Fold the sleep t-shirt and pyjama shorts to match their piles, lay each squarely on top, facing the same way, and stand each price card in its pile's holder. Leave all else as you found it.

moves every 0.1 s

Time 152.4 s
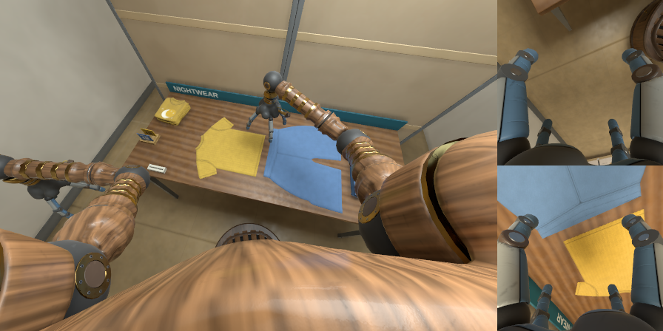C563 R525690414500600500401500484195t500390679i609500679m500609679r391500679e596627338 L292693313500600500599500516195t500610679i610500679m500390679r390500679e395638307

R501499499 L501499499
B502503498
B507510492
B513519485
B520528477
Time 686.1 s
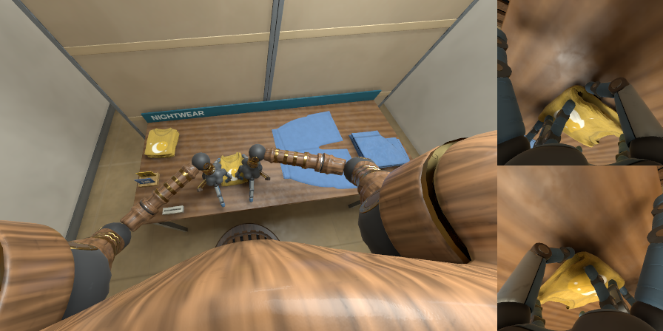C563 R496734349481598496403481484036t500472679i646500657m500528679r354500658e605642317 L458734343519598503403519484037t500528679i646500657m500472679r355500658e381656259

R501505499 L500505499
R500503499 L501504499
R500502499
hold
hold
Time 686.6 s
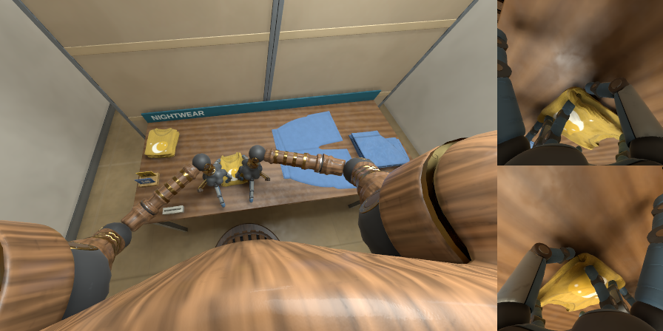C563 R496736349481598496403481484036t500473678i646500657m500528679r354500658e604643317 L458736343519598503403519484036t500527678i646500657m500472679r355500658e381656259

R500502499500500499500t500499501 L501502499500500501500t500502501
R500502499501500498500 L501502499500500502500
R499502499501500497500t500498501 L501502499499500503500
hold
R500502499500500499500t500497501 L500501499500500501500t500503502m501499501
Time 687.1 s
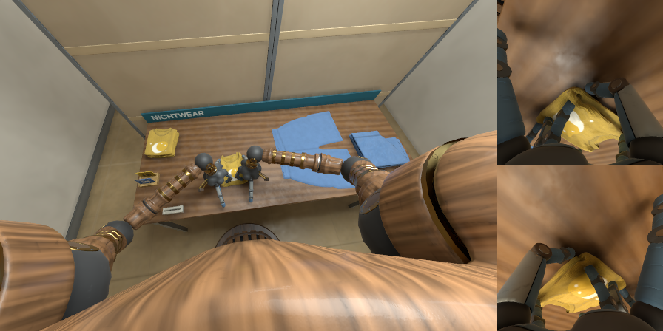C563 R496736349484599497403484484036t500473678i646500657m500528678r354500658e603643318 L458736343515599502403515484035t500527678i646500657m500472678r355500658e382656261

Rm499500501
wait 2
R500502499t500499501m500499500 L501502499t500501501m500501500
R499502499t500503499i499500501m500495498r501500501 L502502499t500497499i500500501m500506498r500500501
R498502499500500500500t500512494i496500504m500482491r505500504 L502502499500500499500t500488494i498500503m500518491r505500505
R498502499500500501500t500516492i493500506m500477488r507500506 L502502499t500484492i493500506m500523488r507500506
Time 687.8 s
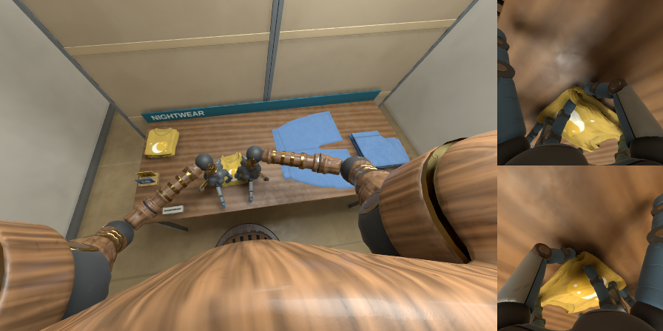C563 R495736349484599497403484484027t500476677i645500658m500523677r355500659e602643319 L459736343516599503403516484026t500523677i646500657m500478677r355500658e383656261

R499501499500500501500t500519489i492500506m500471482r508500506 L502501499500500499500t500480488i493500506m500529482r509500508
R499500499500500501500t500517489i492500506m500474482r508500506 Lt500482489i492500506m500526482r509500507
R499499498500500501500t500513492i492500506m500481487r508500506 L501499499501500499500i492500506m500520486r507500505
R499499498500500501500i492500505r508500505 L501499500i492500506
R498500499500500501500t500514492i492500505m500481487r508500505 L502500500500500499500t500486491i492500505m500521485r505500503
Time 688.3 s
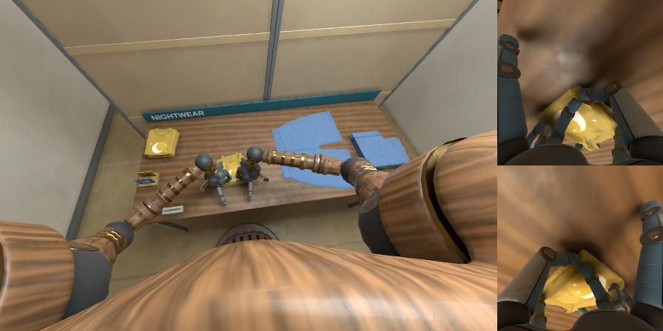C563 R494736349482598497403482484000t500488672i633500668m500506668r367500668e602643318 L460736343517598503403518484001t500512672i634500667m500492670r368500669e383656260

R498500499500500502500t500517490i492500505m500478486r508500505 L502500500500500498500t500485491i492500505m500522485r505500503
R499500499t500518490i492500505r508500505 L502500499t500483490i492500505m500522485r506500503
R499500499499500502500t500519489i491500505m500477485r508500505 L501500499500500498500t500482489i492500505m500523484r506500503
R498500499499500502500t500520489i491500504m500477485r508500504 L502500499500500498500t500481488i492500504m500524483r506500503
R498500499500500502500t500520487i493500503m500476483 L502500499501500498500t500481488m500525482r507500504
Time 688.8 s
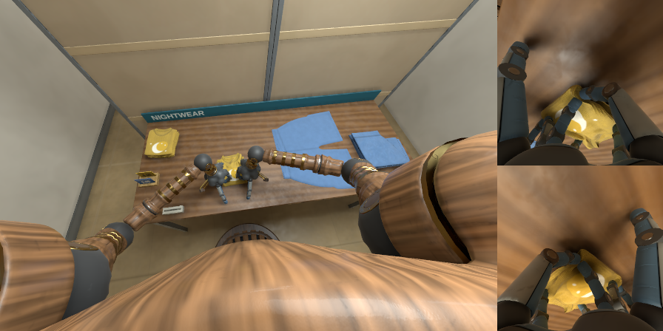C563 R493736349479598496404479484000t500488675i620500675m500507672r378500675e603644317 L461737343521598503404521484000t500512674i622500674m500492671r375500673e383656259

R498501498500500503500t500522485m500473480r504500502 L502501499501500497500t500481487i496500502r507500503
R498501498500500503500m500472479r504500502 L502501500500500497500t500480487i496500502m500526481r506500503
R498501498499500504500t500522485 L502500500500500496500m500527480
R498502499499500504500i499500501m500472478 L502500500501500496500r505500502
R499502499499500505500 L501501499501500495500
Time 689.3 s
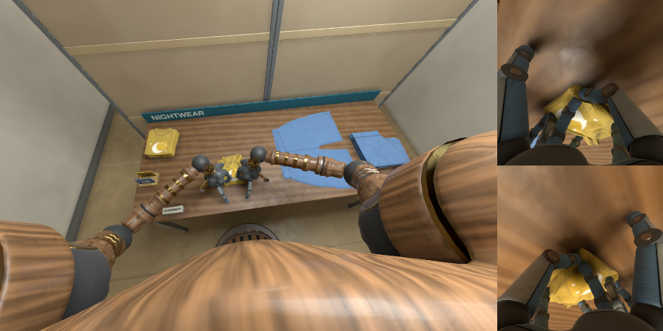C563 R492736349473596496405473485000t500489676i616500677m500507674r383500677e605644315 L462737344526596505405527484000t500511675i616500677m500491673r381500676e382657257

R498502499499500505500m500471477 L501501499500501495500t500480486
L501501499500501497500
L501501499
R499502499500499501500
hold
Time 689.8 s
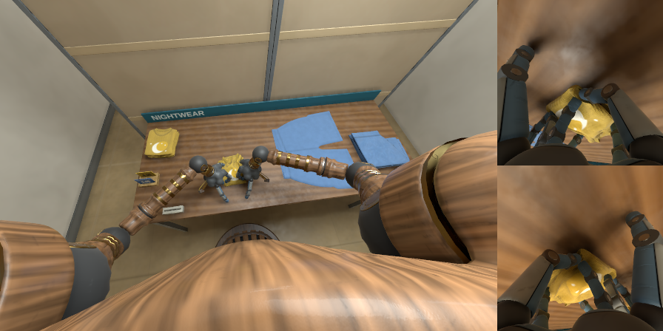C563 R492736349469595495406469485000t500489676i616500677m500507674r384500677e607644313 L463737344531595506406531485000t500511675i616500677m500491673r383500676e381656256

hold
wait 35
R499501498 L501499499
R499499498 L501498499500500499500
R500498499501500501500t500522484 L501497499
R500497499 L500496500m500528478
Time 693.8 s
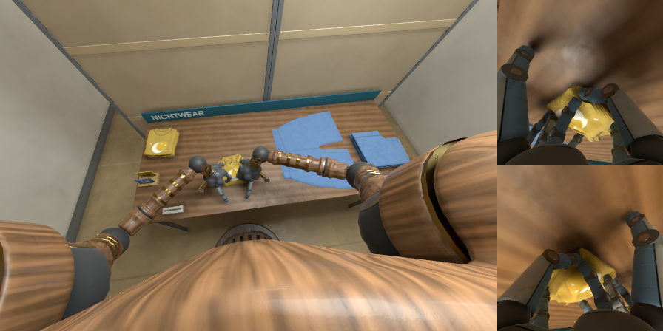C563 R492736349468595495407468484000t500489676i616500677m500507673r384500677e607644313 L463736343532595506407532485000t500511675i616500677m500491673r384500676e381656255

R501495499501500501500 L500495500501500500500
R501493499501500501500 L500494499502500499500
R501492499501500502500 L500492500502500499500e500500496
R500491499502500502500 L499491500502500499500e500500497
R500491500502500501500 L500490500502500499500e498499497
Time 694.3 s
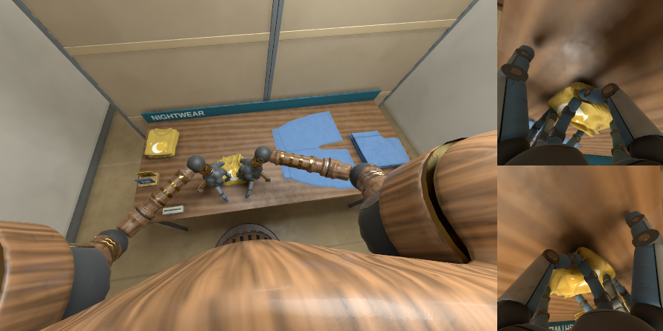C563 R492732349466594498407466484000t500489676i616500677m500507673r384500677e610643311 L463732344533594508407534486000t500511675i616500677m500491673r385500677e380656253

R500490500502500501500 L499490501503500499500
R501490501503500502500 L499490501504500499500
R501490501503500502500 L500490500504501500500
R500490500503500502500 L500491500503501500500
R500491501503500501500 L500492501503500499500
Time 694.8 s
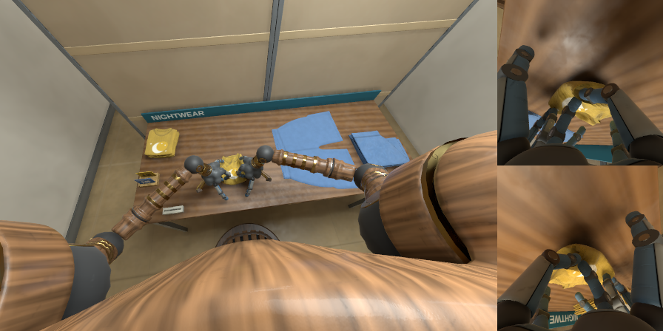C563 R492727350463593502408464482000t500489676i616500677m500507673r384500677e613642310 L462727345534593514407535489000t500511675i616500677m500491673r385500677e377655251

R500493501503500501500 L499493501
R499494501502500501500 L499493501502500500500
R499495500501500501500 L500494501502500500500
R500495500501500501500 L501495500502500499500
R500496500502500501500 L500496500
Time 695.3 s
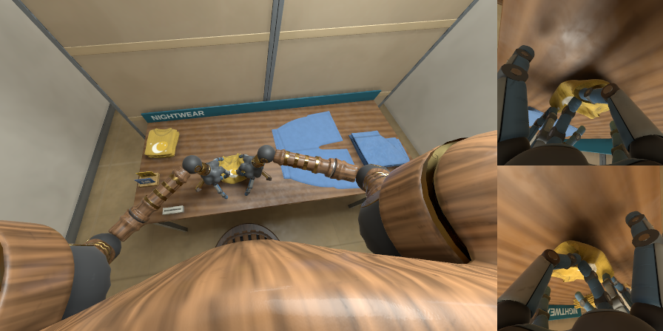C563 R492724351461592505409463481000t500489676i616500677m500507673r384500677e614642309 L462724346535592518408537490000t500511675i616500677m500491673r385500677e376654250

R500497499 L500497499501500500500
R500498499
hold
hold
hold
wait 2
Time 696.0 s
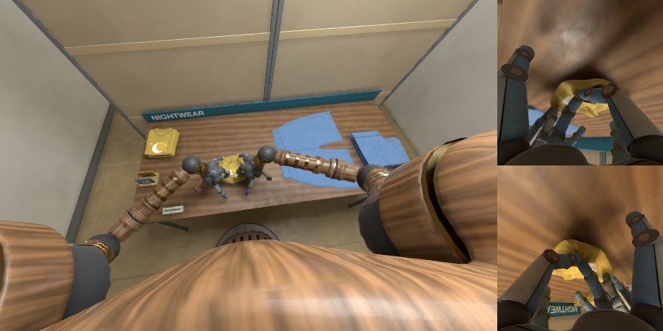C563 R491723351461592507409463480000t500489676i616500677m500507673r384500677e615641309 L462723346535592518408537490000t500511675i616500677m500491673r385500677e375654250

R500497501 L500497501501500500500
R500494502 L499494502
R500493503501499501500 L499493503501500500500
R499493503 L499492503
R499491504501500501500 L499491504501500499500
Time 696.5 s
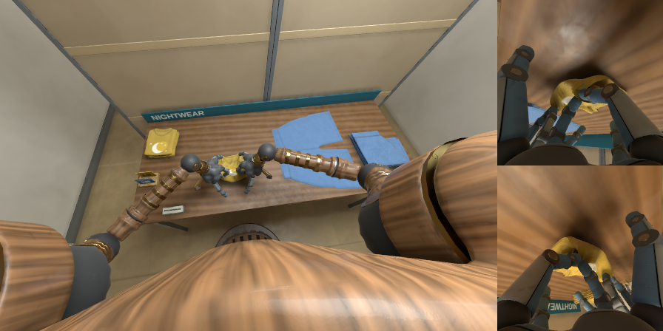C563 R491720353460591507410462479000t500489676i616500677m500507673r384500677e615640310 L462720348535592520408537491000t500511675i616500677m500491673r385500677e375653250

R500489505 L499490505502500499500e502501501
R500488506502500501500 L499489506
R499488506 L499487506502500500500
R499486507502500501500 L499486507502500499500
R498484508502500501500 L498484508502500499500
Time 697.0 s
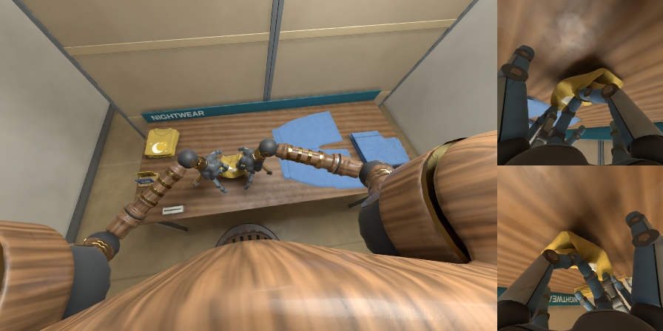C563 R491713357458590510410461478000t500489676i616500677m500507673r384500677e616639311 L461713352536590523408539492000t500511675i616500677m500491673r385500677e375653251

R498482509502500501500 L498482509503500499500
R498481510502500502500 L498481510503500499500
R499480512502500502500 L498480511502501500500
R499479512502500501500 L498479512502501500500e501499511
R498478513502500501500 L498478514502500499500
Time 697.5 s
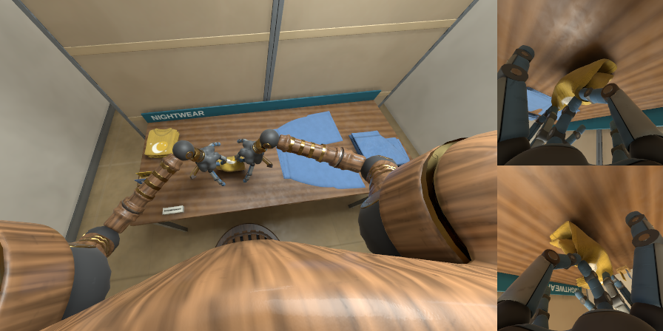C563 R490702364456589513411460477000t500489676i616500677m500507673r384500677e617635315 L460702359537589526408540494000t500511675i616500677m499491673r385500677e374652255

R497478513502500501500 L498478514502500499500
R497477514502500501500 L497477513503500500500
R498477514502500501500 L497477512
R499477512502499501500 L498478512502500500500
R498478510 L499478511502500499500
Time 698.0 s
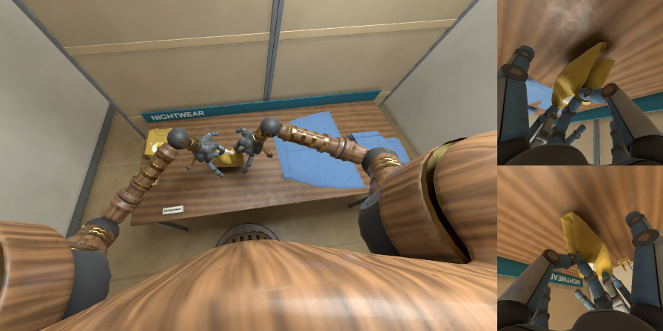C563 R488690371455588515412459475000t500489676i616500677m500507673r384500677e617631320 L459690367538588529409540496000t500511675i616500677m499491673r385500677e373649262

R498478509501500501500 L499478509
R499479508 L498479507
R499480505 L499480506501500500500
R499481505 L499482505
R499484504 L499483504
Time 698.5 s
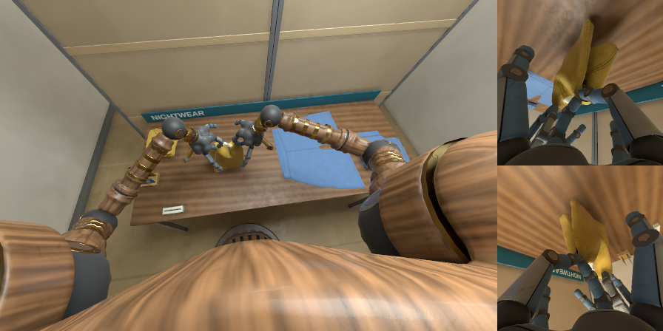C563 R488679376454587516412459475000t500489676i616500677m500507673r384500677e616626325 L458679371538588530409541496000t500511675i616500677m499491673r385500677e371646269

R500485504 L499485503
R500487502 L500487502
R499488502 L500488502
R499489501 L500489501
R500490501 L500490501
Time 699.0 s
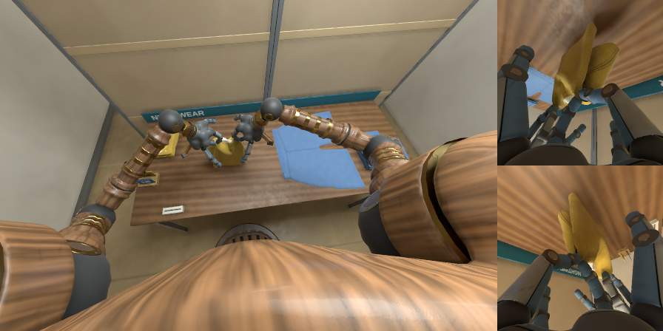C563 R487673377454587516412459475000t500489676i616500677m500507673r384500677e616623328 L458673373538588530409541496000t500511675i616500677m499491673r385500677e370644273

R500492501 L500492501
R500493500 L500493500
R500495499
L500498499
hold
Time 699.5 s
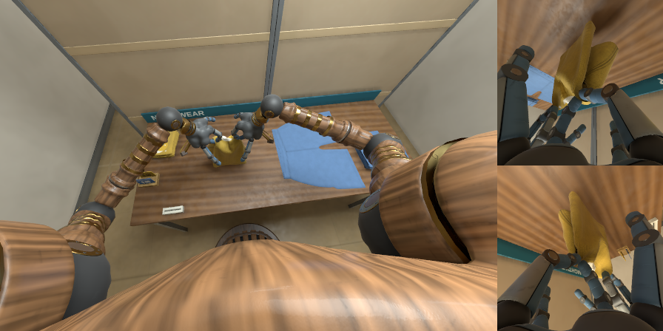C563 R487670378454587516412459475000t500489676i616500677m500507673r384500677e616622329 L458671373538588530409541496000t500511675i616500677m499491673r385500677e370643274

hold
hold
hold
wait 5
R499498500 L499498500
R498496501 L498496501
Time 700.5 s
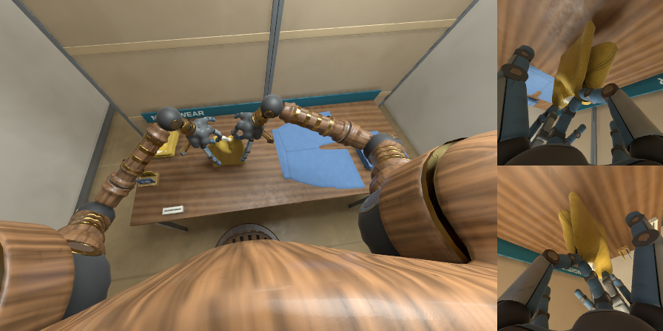C563 R487670378454587516412459475000t500489676i616500677m500507673r384500677e616622329 L457670373538588530409541496000t500511675i616500677m499491673r385500677e370642274

R498495502501501500500 L496494503501501500500
R497493503 L496493504
R496491504501501500500 L495492505501501500500
R495490505501501500500 L493490506
R495490506502501500500 L492489507501501500500
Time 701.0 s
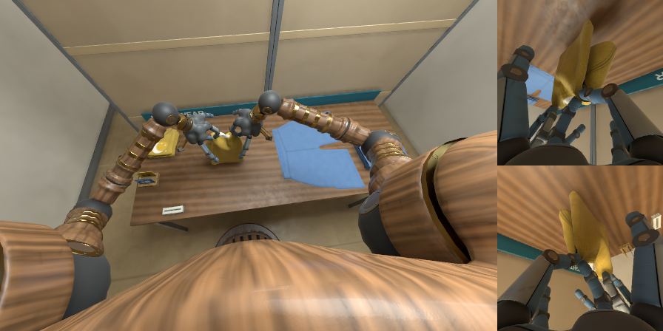C563 R485666380455587518412459476000t500489676i616500677m500507673r384500677e614621332 L455667376538587531409541498000t500511675i616500677m499491673r385500677e368640277

R495489506 L493490506502501500500
R496491505501501500500 L495491506
R497493503 L496492504501501500500
R498494502501501501500 L497494503
R498495502 L497496502
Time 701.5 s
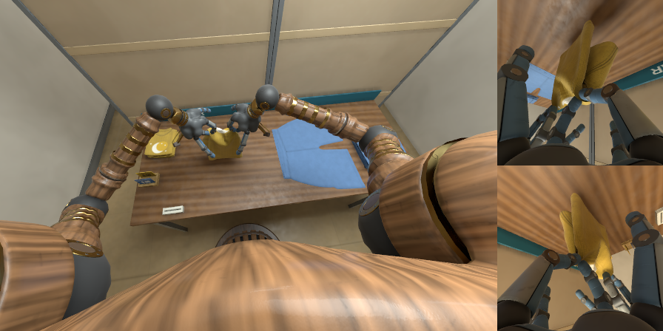C563 R483662383455587520412459476000t500489676i616500677m500507673r384500677e612619335 L452662380539587531409541501000t500511675i616500677m499491673r385500677e366637279

L499497500
hold
hold
hold
B501502500
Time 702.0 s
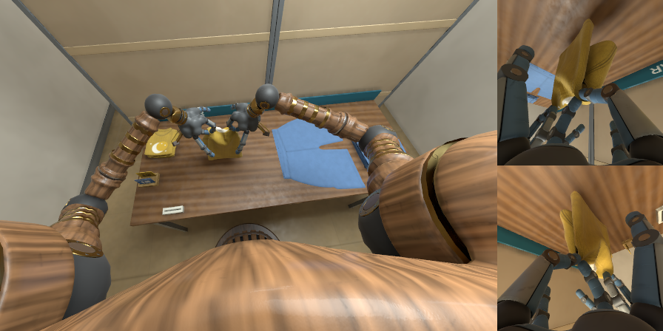C563 R483662384454587521412459476000t500489676i616500677m500507673r384500677e612619335 L452662380539587531409541501000t500511675i616500677m499491673r385500677e366637279

B503508500
B506519500
B510530500
R495499499500500499500 B513540501
B516549501
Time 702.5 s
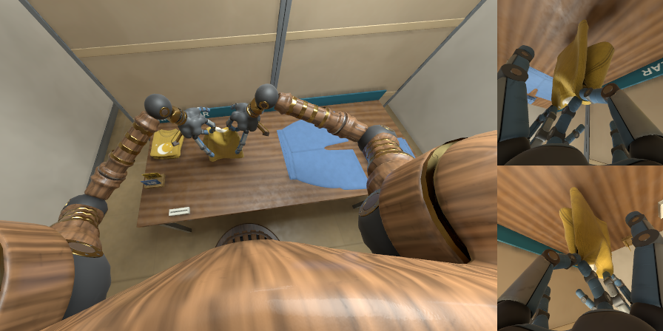C563 R481662384454586521412459476000t500489676i616500677m500507673r384500677e609619336 L450662380538587531408540500000t500511675i616500677m499491673r385500677e364637279

B518555501
B519558500
R501499498 B519559501
B519558501
B518556501
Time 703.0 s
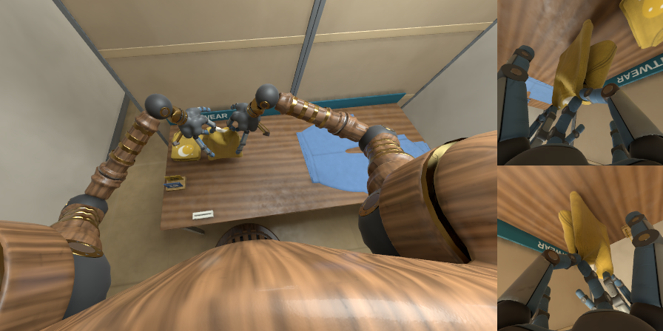C563 R483662384455587521412459476000t500489676i616500677m500507673r384500677e612619335 L452662380539587531409541501000t500511675i616500677m499491673r385500677e366637279

B516551500
B514545501
B512536501
B509527500
B505516500
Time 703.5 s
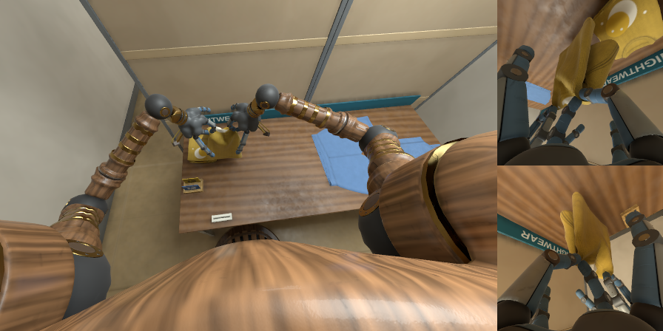C563 R484662384455587521412460476000t500489676i616500677m500507673r384500677e614619335 L453662380539586531409541501000t500511675i616500677m499491673r385500677e368637279

hold
hold
hold
hold
hold
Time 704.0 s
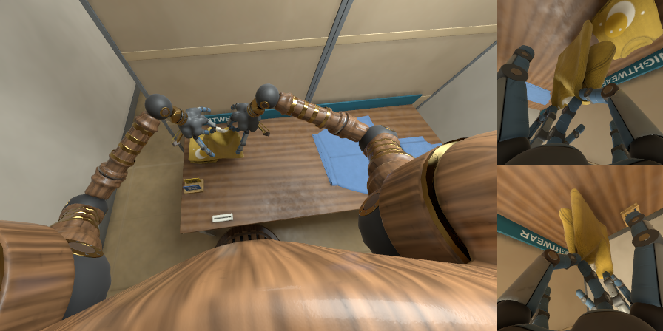C563 R482661384454587521412459476000t500489676i616500677m500507673r384500677e611619335 L451662380538587531409540501000t500511675i616500677m499491673r385500677e365637279

hold
hold
hold
hold
hold
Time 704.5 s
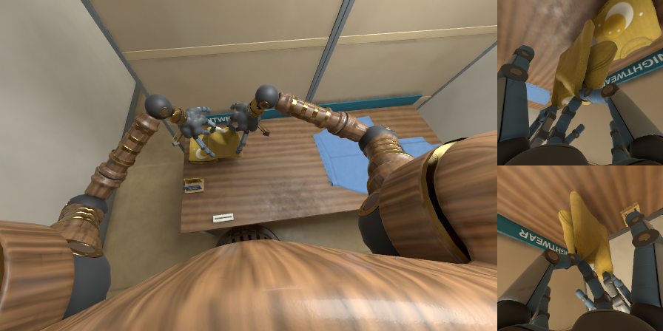C563 R483662384455587521412459476000t500489676i616500677m500507673r384500677e612619335 L452662380539587531409541501000t500511675i616500677m499491673r385500677e366637279

hold
hold
hold
hold
hold
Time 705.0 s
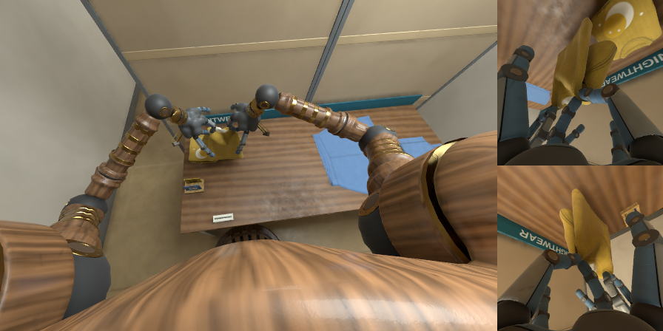C563 R483662384455587521412459476000t500489676i616500677m500507673r384500677e612619335 L452662380539587531409541500000t500511675i616500677m499491673r385500677e366637279

hold
hold
hold
hold
hold
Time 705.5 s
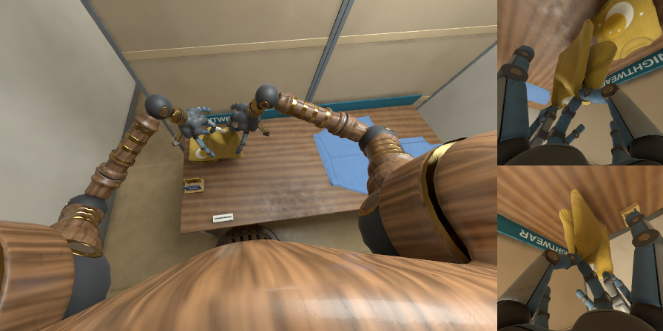C563 R483662384455587521412459476000t500489676i616500677m500507673r384500677e612619335 L452662380539587531409541501000t500511675i616500677m499491673r385500677e366637279

hold
hold
hold
hold
hold
